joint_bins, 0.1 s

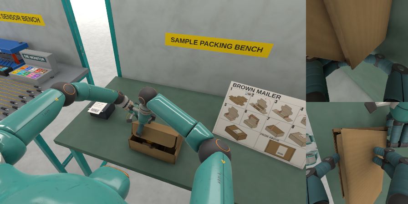R joints 79 21 -54 83 65 -91 70, 496 59 133, 12 18 -98, 99 -1 12, 68, tips 0 -44 142, 12 41 142, -12 41 143. L joints 93 35 -126 51 17 41 53, 625 82 39, 18 -71 -68, 20 71 -68, 21, tips 0 20 129, 12 -18 130, -12 -19 131. Torso joints 476. Base. Camera 22 -186 752, 70 29 -65, 37 -93 -1

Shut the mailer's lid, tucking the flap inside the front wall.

126 131 122 138 119 132 135 107 128 128 128 128 128 128 128 128 128 128 128 128 128 128 128 128 42 128 128 128 128 128 128 128 128 128 128 128 128 128
